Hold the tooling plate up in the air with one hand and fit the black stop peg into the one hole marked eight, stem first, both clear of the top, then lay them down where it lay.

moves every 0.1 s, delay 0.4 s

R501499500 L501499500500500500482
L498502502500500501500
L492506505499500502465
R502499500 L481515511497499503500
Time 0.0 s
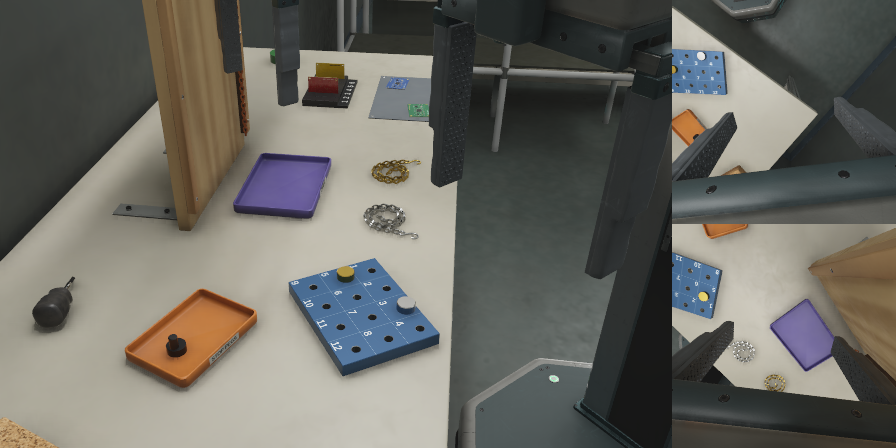C533 R479585457500600500442500581128e484521542 L534567348500600500558500419128e605510301

L469523518496499505460
L459529523495498507460
L453533526494498508462
L451535527493498508500
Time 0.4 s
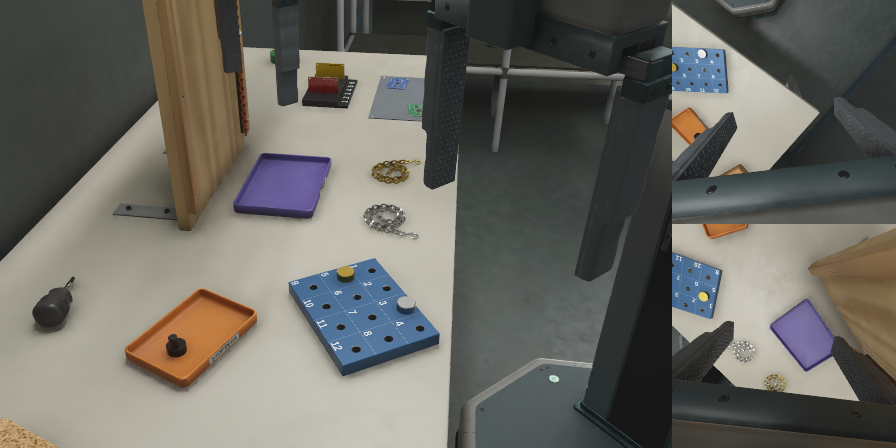C533 R479585457500600500442500581128e484521542 L531569350498600499559500419126e602512303

L450535527493498509482
L450535527494498509500
L451535527494498509494
L451535527494498509500
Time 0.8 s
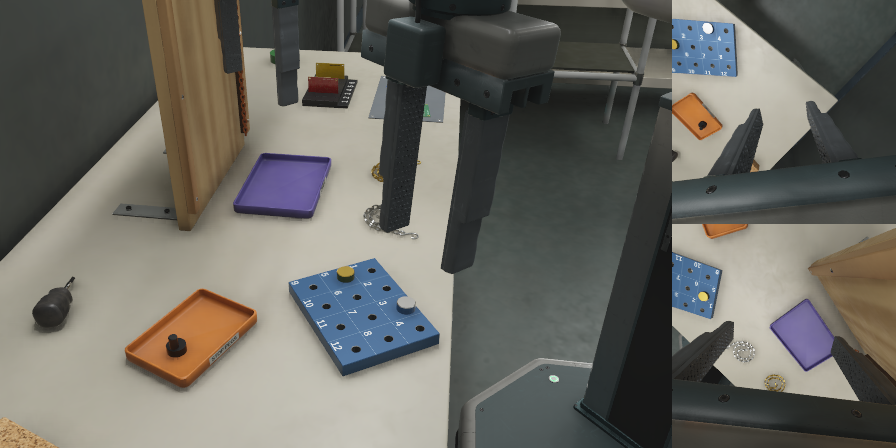C533 R478585457500600500442500581128e484521542 L513582359490599491561499421043e588517311

L450535527493498509500
L450534527493498510500
L450534527493498510500
L451534527493498509500
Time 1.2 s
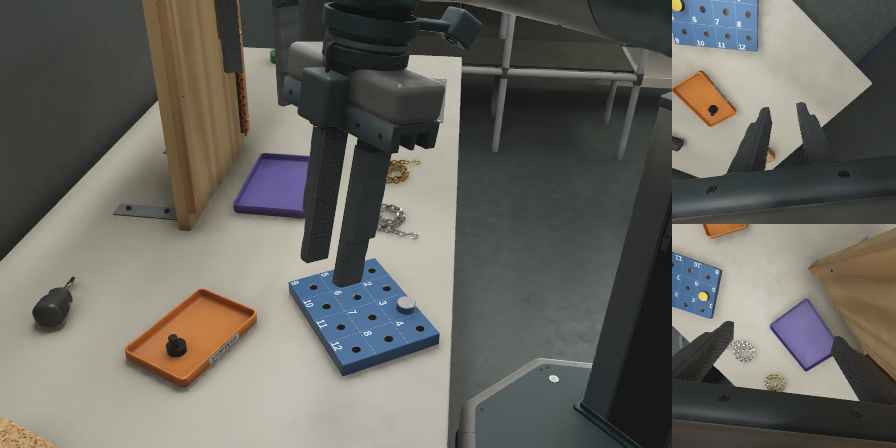C533 R479585457500600500442500581128e484521542 L495595369481597483563499422034e575525323

L450534527494499509500
L451533526494499509500
L454532525494499509500
L461526521494499508500
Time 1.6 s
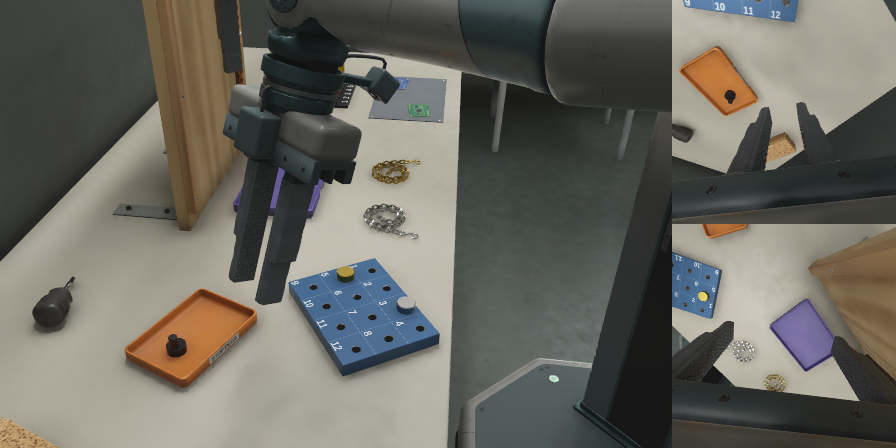C533 R479585457500600500442500581128e484521542 L477607379473593475565499424034e563532340

L471519516496499507500
L483510510497499505500
L493504504
hold
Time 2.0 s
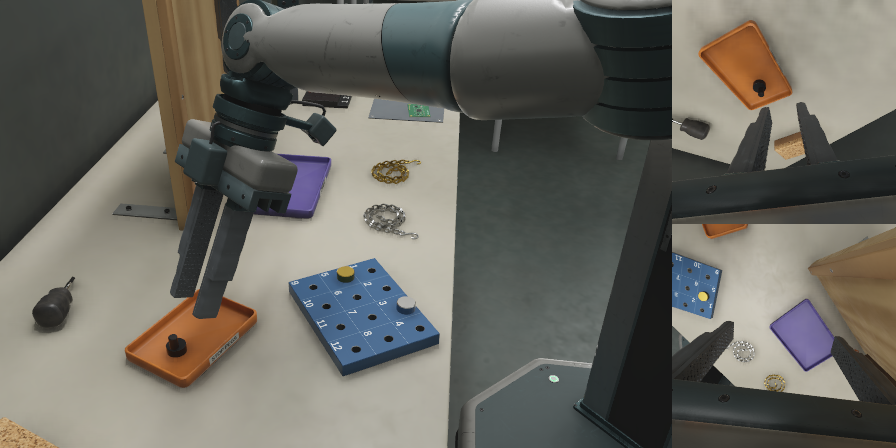C533 R478585457500600500442500581128e484521542 L463618386466589469566499425034e554539359

hold
L501499500
L501499500500500500496
L501502500
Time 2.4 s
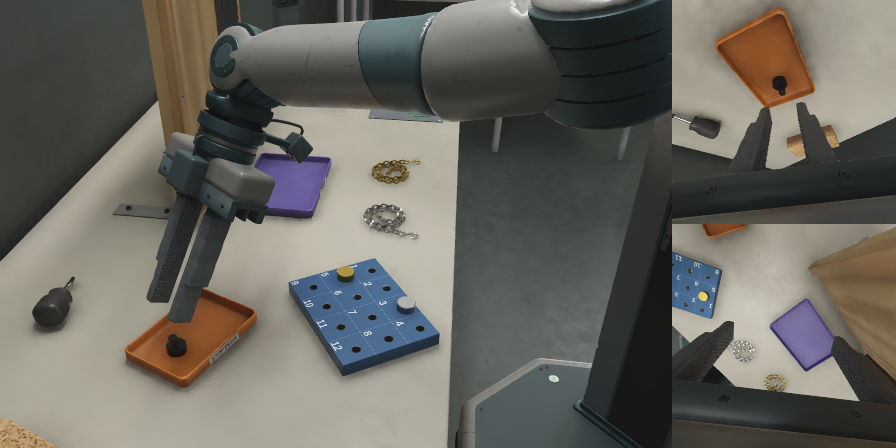C533 R479585457500600500442500581128e484521542 L458621389463586466567500426034e552541365

L501505499501500500494
L500511498
L499517497
L499520497
L500519498
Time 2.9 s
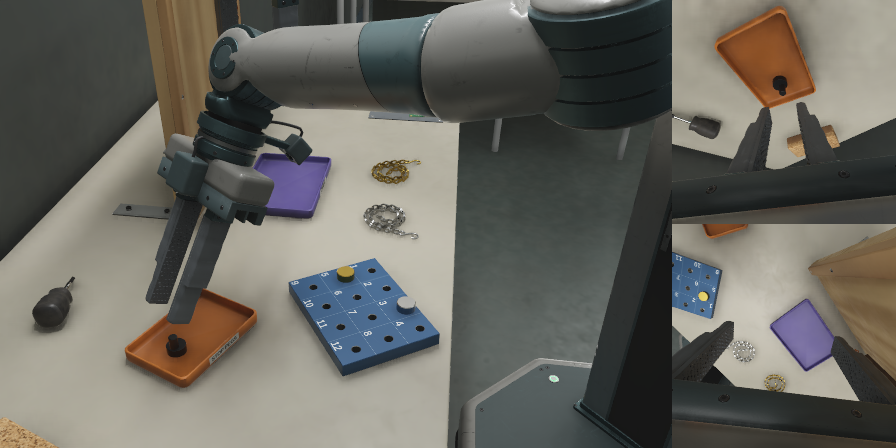C533 R479585457500600500442500581128e484521542 L458621389463586466567500426034e552541366

L501514499
L501509499
L501504499
hold
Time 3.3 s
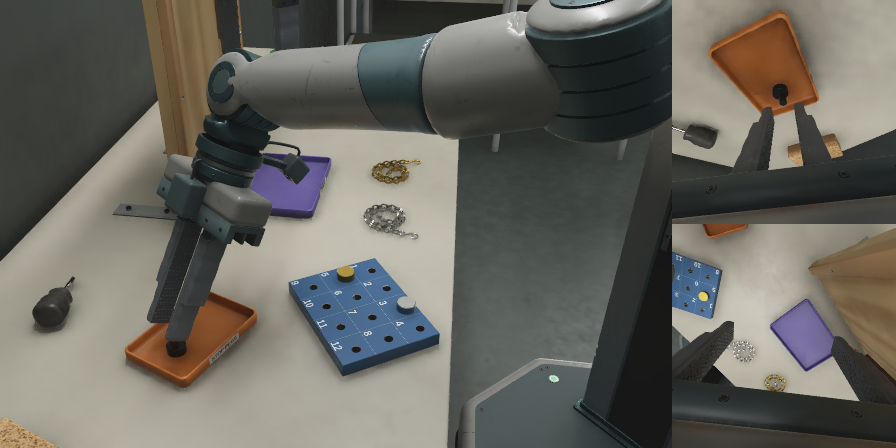C533 R479585457500600500442500581128e484521542 L457629388463587467567500426028e553545368

hold
L502499500500500500472
hold
hold
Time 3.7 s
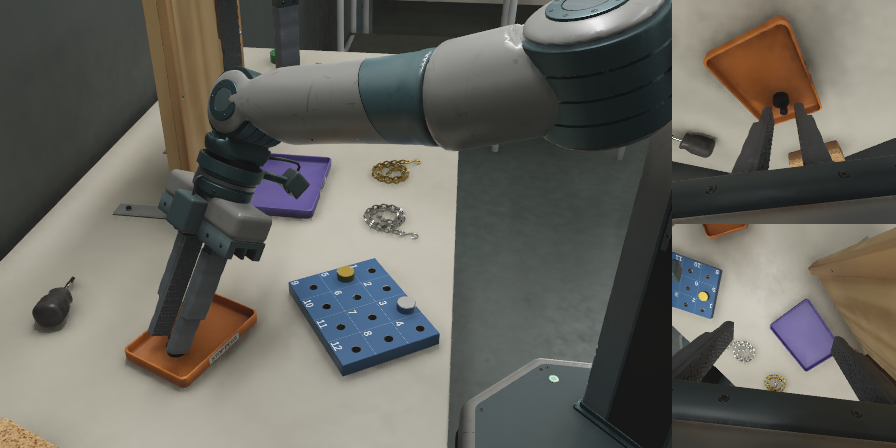C533 R479585457500600500442500581128e484521542 L457631388463587467567500426028e553547369

hold
hold
hold
hold
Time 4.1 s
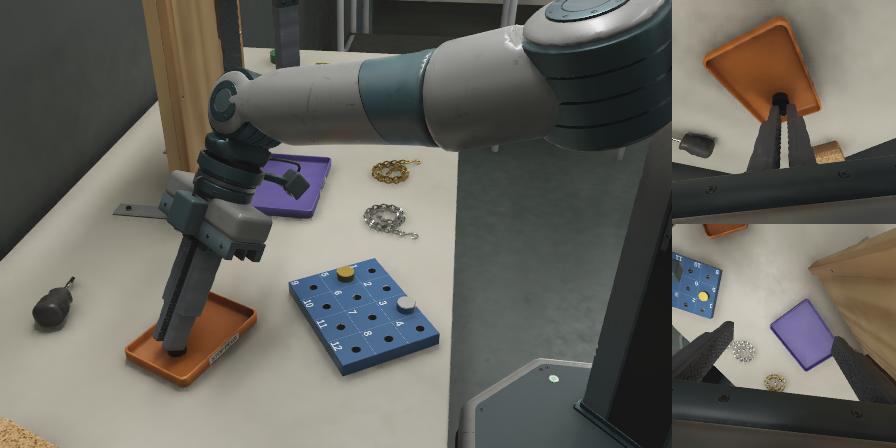C533 R479585457500600500442500581128e484521542 L457631388463587467567500426009e553547369

hold
L502498500
L503497500
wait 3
R505499496498501499488 L502493500501500500500
R509500492495503498476 L502488500503500500500
R516501485490505497500 L505481501507499499500
R522501479485507495488 L509477502511498497500
R526501474482508494500 L515477504516498496500
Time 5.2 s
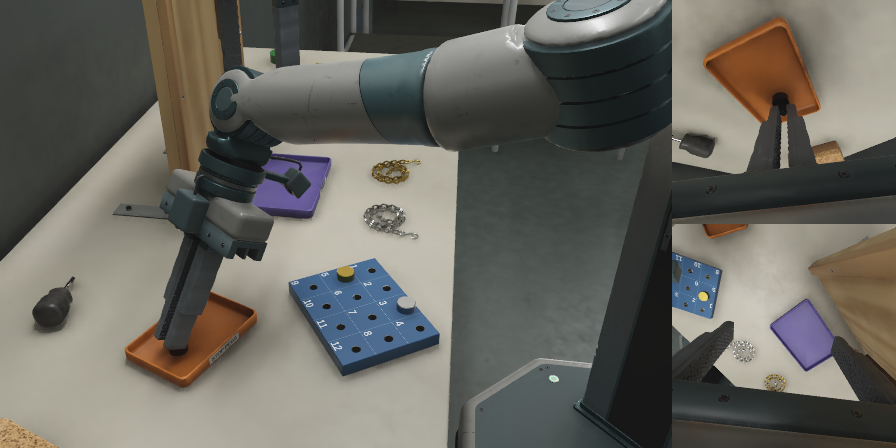C533 R479585457501600499442501582123e484521542 L458630388463587467567500426009e553546368

R527501473481509493488 L520479504519497496500e512498468
R527501471480510492500 L523482504521497495500e517503466
R525500471479510492488 L525484504522497495500
R524500472479510492500 L526484504522497495500
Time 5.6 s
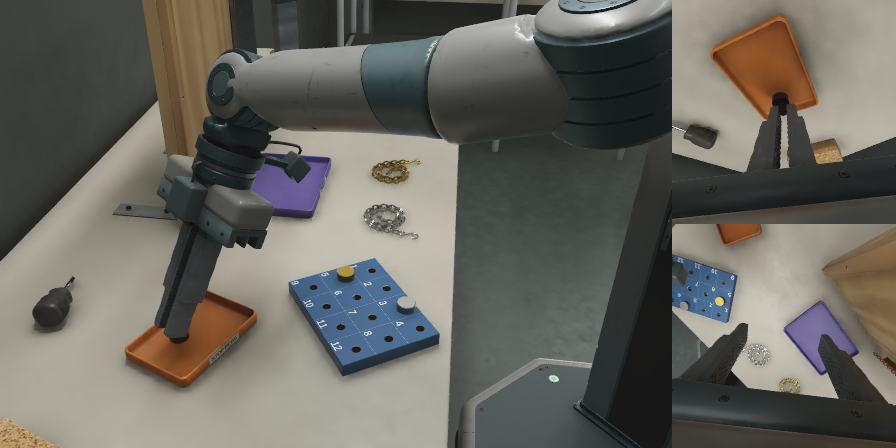C533 R484586452504599487448514584092e486522546 L459625388465590474568506427009e554543361

R522500473479510493488 L527484505522497495500
R522499473479510493500 L527484505523497494500
R520499473479509492488 L526484505523497494500
R519499473479509492500 L526484505523496494500
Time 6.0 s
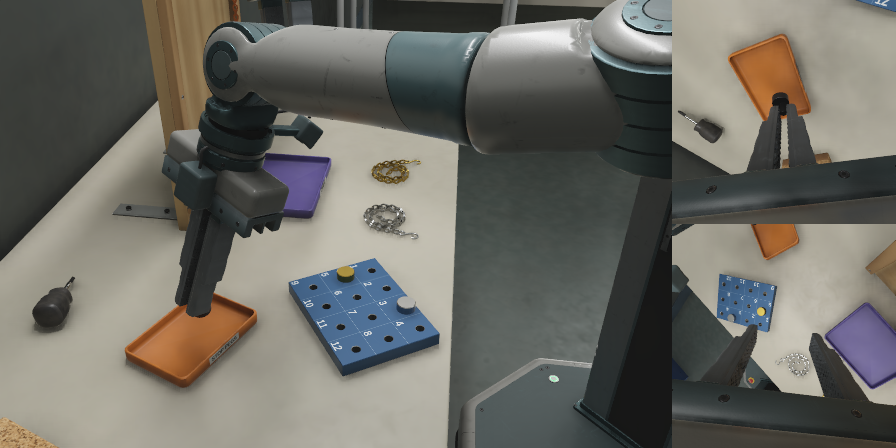C533 R494587440511591460462541583068e490525552 L468618390472596500572521434009e561544348

R516499473480510492500 L526483505522496495500
R515499474480510493500 L526483505523497495500
R514498475479510493500 L526482504523497495500
R513498476479510493500 L526482504523497495500
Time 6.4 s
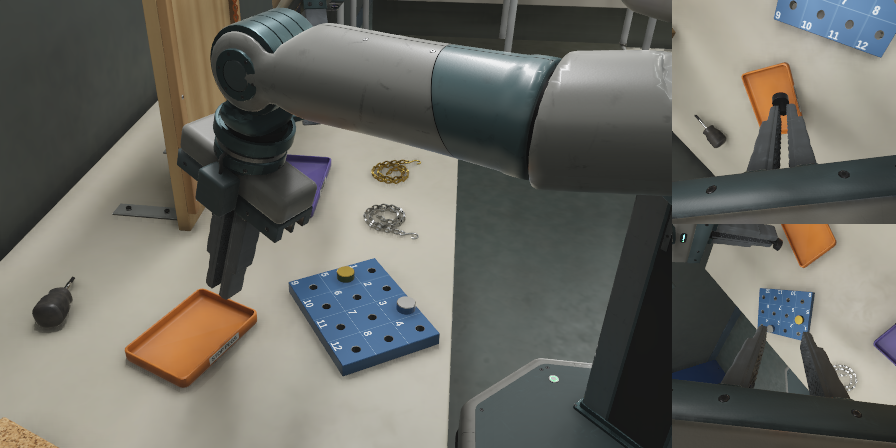C533 R500587431512577438476563573044e494528558 L477612392477594525576533444009e569547338

R512497476479510493497 L526481504522497495500
R510497476480509493497e508530499 L525481504522497495500
R509497477480509492500e511538497 L525481504522497495500
R508498479480509493500e516545498 L524481503522497495500
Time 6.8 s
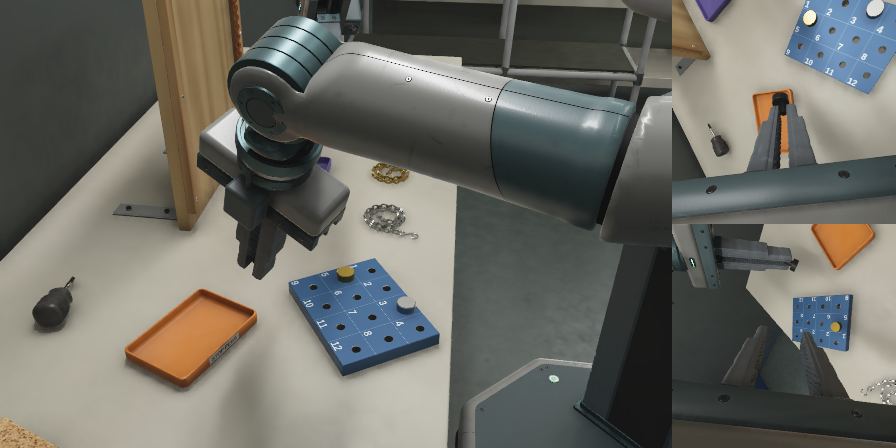C533 R504587423510561421489579560044e497533560 L484607393481587546580541456009e578552330

R507498480481509493500 L523481503521497495500
R505497481482509494500 L523481503521497495500
R503497482482509494500 L524481503521497495500
R501498485485508495500 L524481502521497495500
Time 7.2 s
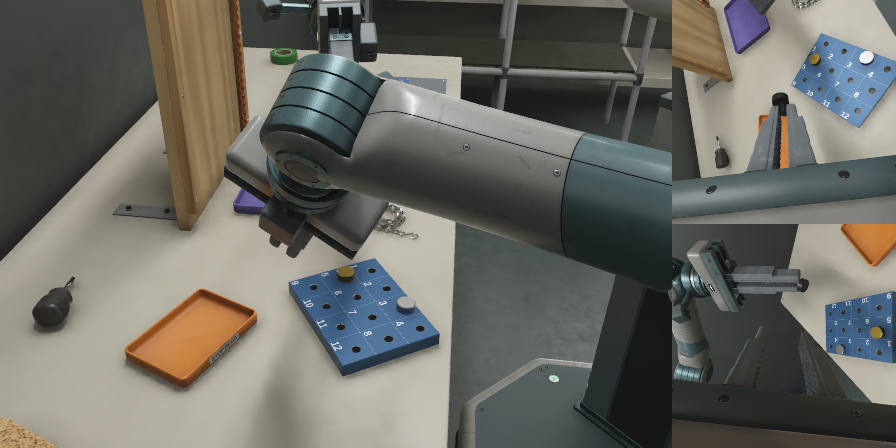C533 R507586414504537407504593537041e501546560 L494600395484571569585545473009e587559326

R501498489488507496500 L523480502521497495500
R500499494493504497500 L519483501518498496500
R501499497496502499500 L514487501513499497500
L509492500508499498500
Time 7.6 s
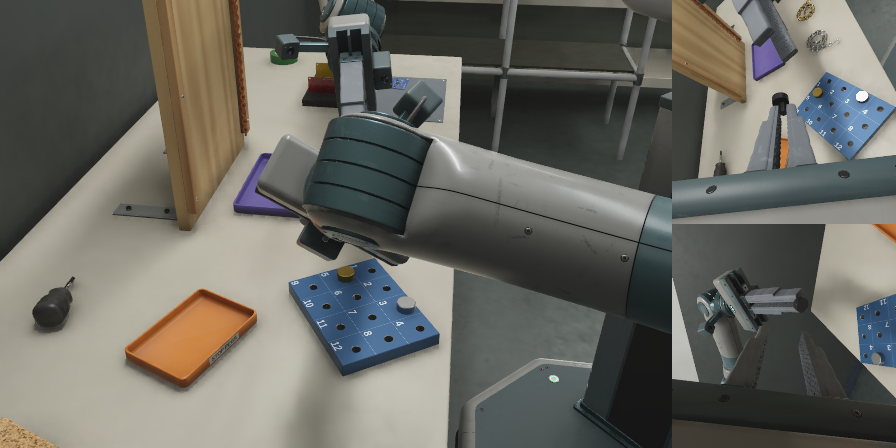C533 R509585408498518402513598518041e513568558 L501594396485555582588545486009e596566323

hold
hold
hold
hold
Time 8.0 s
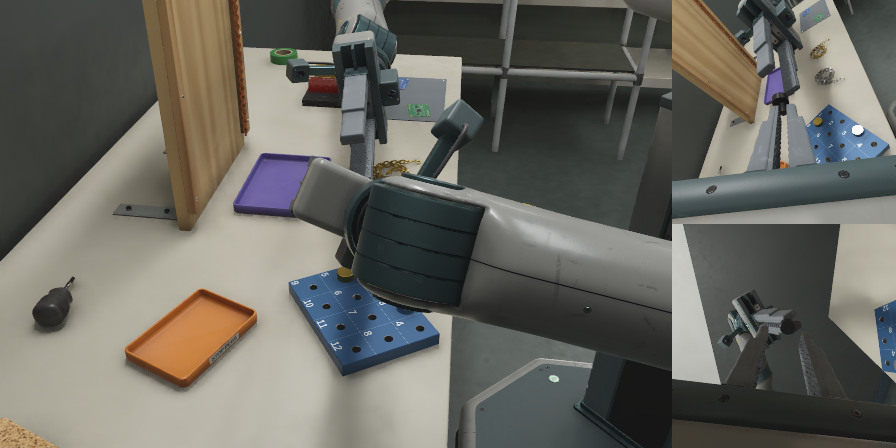C533 R508585406494510401517598509041e518575557 L506589396485539591590543497009e601571323

hold
hold
R503498500
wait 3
R501499497500500500494
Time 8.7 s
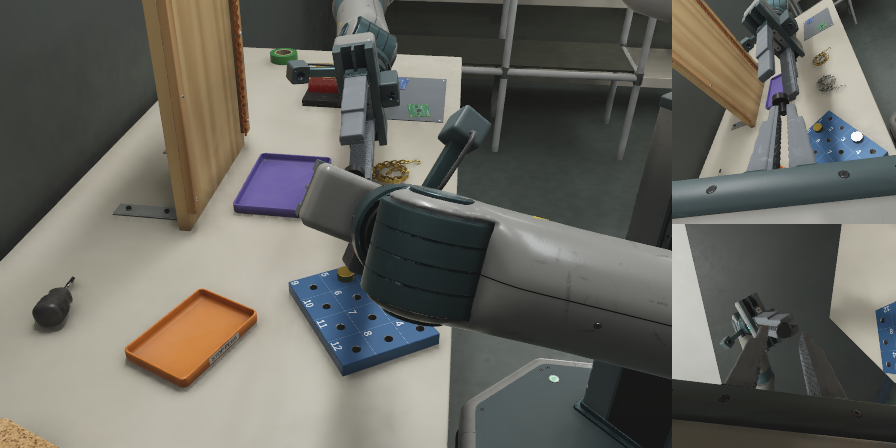C533 R508585406493510401516598508041e519575557 L507589396484537592591542498009e602571323

R501500494500500500493
R500500490
R500500487
R500500486
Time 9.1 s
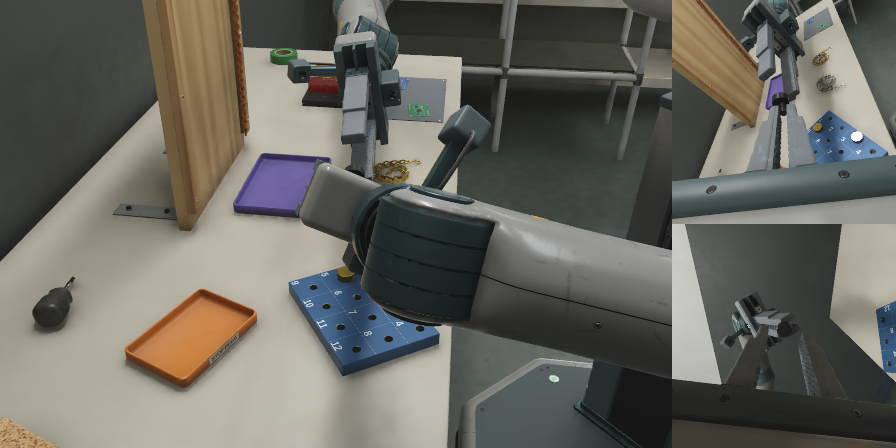C533 R509585405493510401516598508034e519575557 L507589396484537592591542498009e602571323

R500501487
R500500490
R501500493
hold
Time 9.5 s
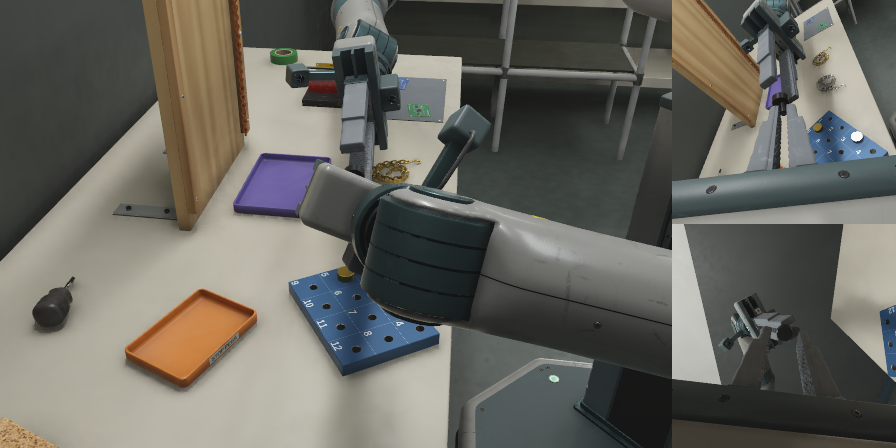C533 R508586401493510401516598508034e517578553 L507589396484537592591542498009e602571323

hold
hold
R501499500500500500466
hold
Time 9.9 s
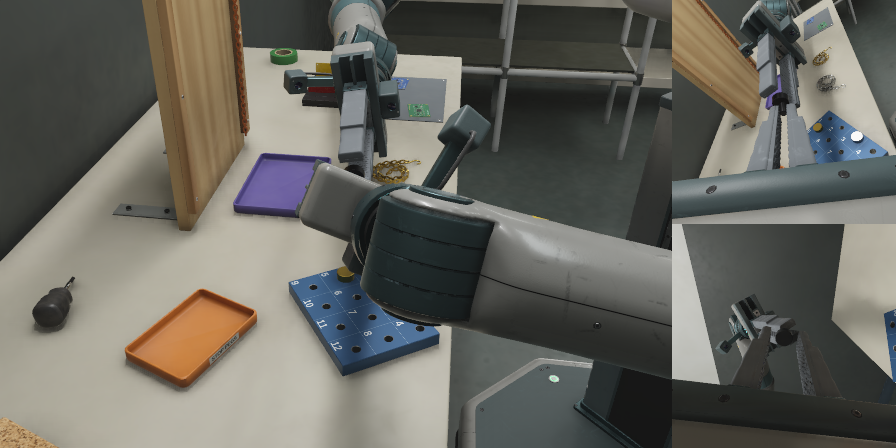C533 R508586398493510401516598508034e516579550 L507589396484537592591542498009e602571323

hold
hold
hold
hold
L502499500500500501521
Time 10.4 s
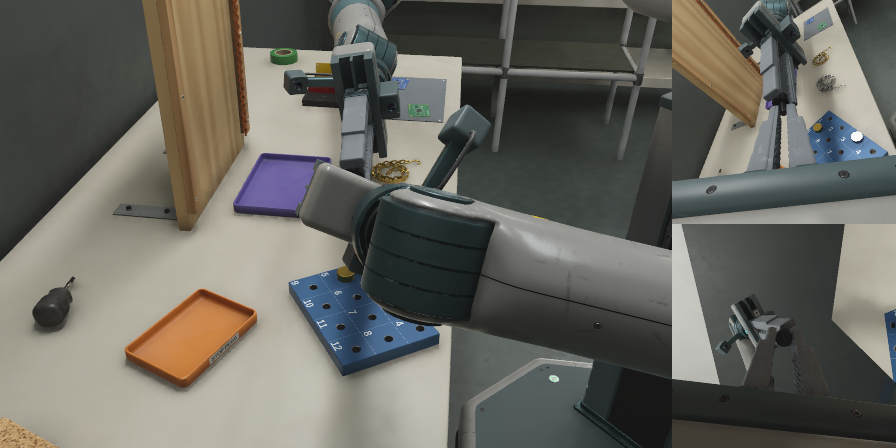C533 R508586398493510401517598509020e516579550 L507589396484537592591542498009e602571323

hold
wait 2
R502499501 L501499499500500500506
R502499503 L501500496
R502499504502500499500 L501504495501499499533
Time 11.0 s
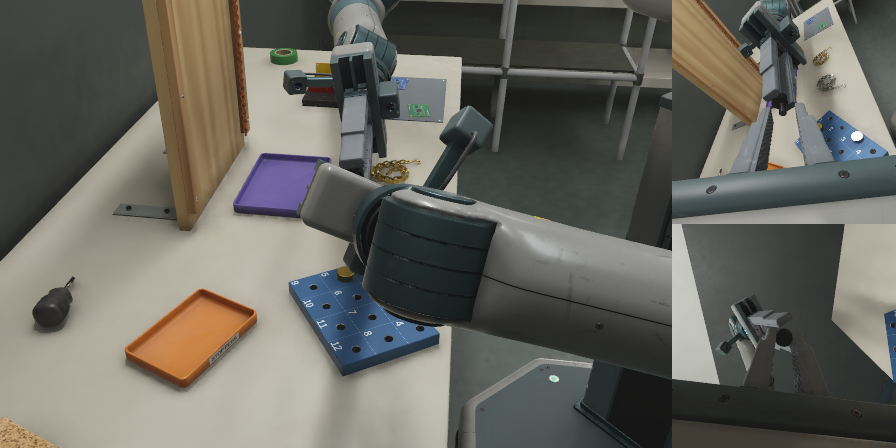C533 R508586398493510401517598509020e516579550 L507589396484537592590543498030e602572323

R503501504505501499500e490489502 L502510495501497496500
R503503503510502498500e483485497 L503519500502493493537
R503506500515503496500 L503528507504490490500
R504508497519504495500 L504535513505487488529
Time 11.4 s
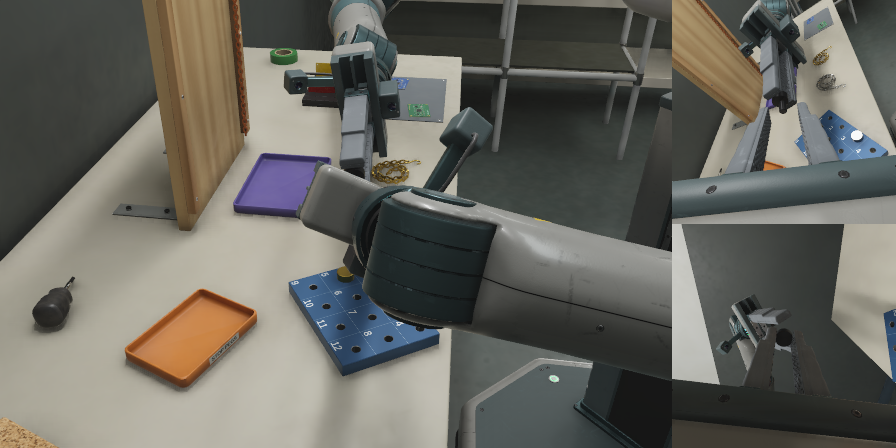C533 R508586399493510401517598509020e516579551 L507589395484537592591542499066e602572323

R505509496521504495500 L505539517505486487500
R505510497522504495500 L505540518505485486500
R505510498522504494500 L505541519505485486500
R505509498522504494500 L505541519505485486500
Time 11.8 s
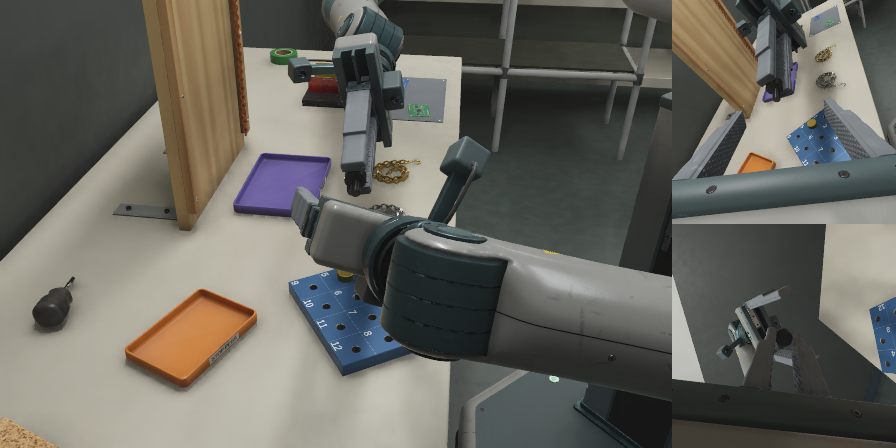C533 R508588399491526404522595523020e510574549 L508598397478535591594532510128e607577324

R505509498522504494500 L505539519505486487500
R505509499522503495500 L504533515504487488500
R505509500522504495500 L504525512503490491500
R505508501522504495500 L503515507502494495500
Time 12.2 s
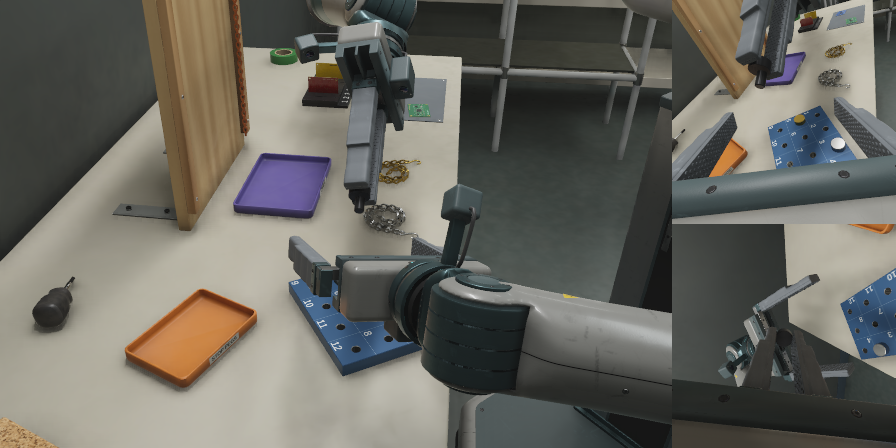C533 R510592398488553416531582548020e501571538 L509615404467534588594512531128e614585328

R505508501522504495500 L502507504
R504507501523504495500 L501502501500499499500
R504507501523504494500e483486447
R504506502522505494500
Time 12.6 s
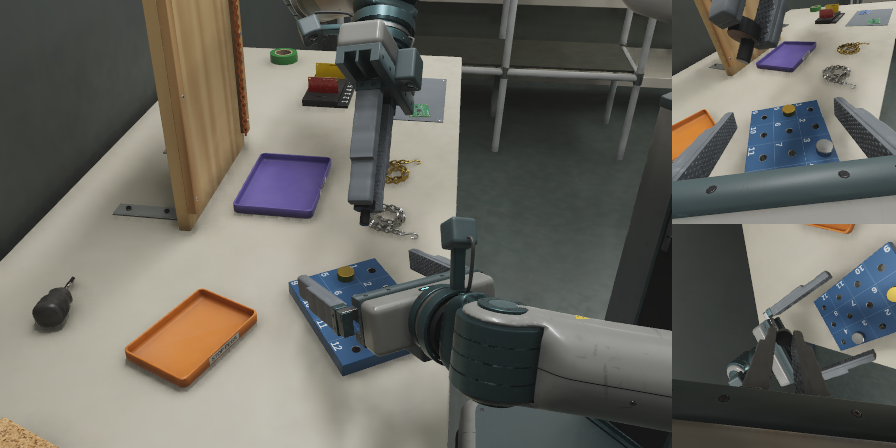C533 R511596398489574434539565566020e493570522 L510623408461535585591501541128e619590331

R505506503522505495500
R505505504522504495500
R505505504522504495500
R505504504521504495500e496486457
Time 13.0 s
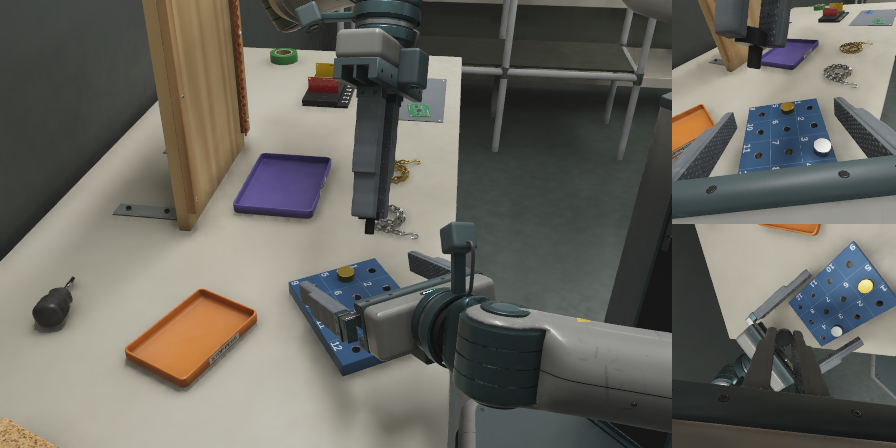C533 R512599398492590457547542578020e487566504 L510624408461535585591500542128e619590331

R505504504520504495500e494479461
R504503504518503496500e492476469
R503502503513503497500e494479476
R503500503508502498500 L501499501
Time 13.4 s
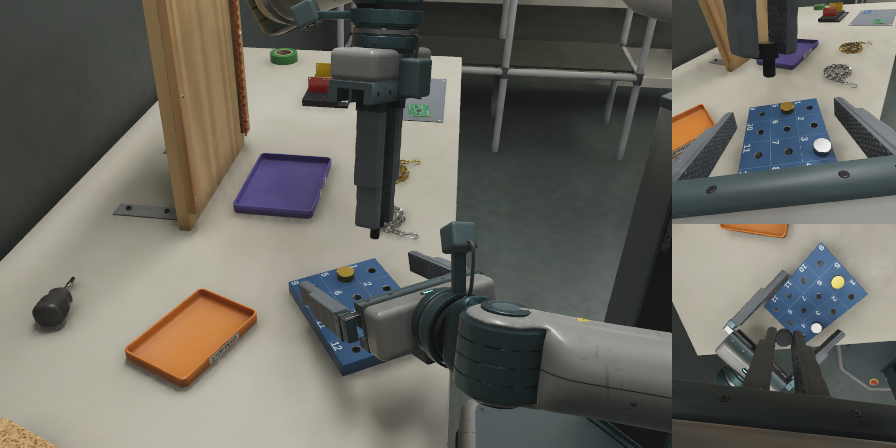C533 R513601399496598479552520583020e485562488 L510624408461535585591500542128e619590331

R502499502504501499500
hold
hold
hold
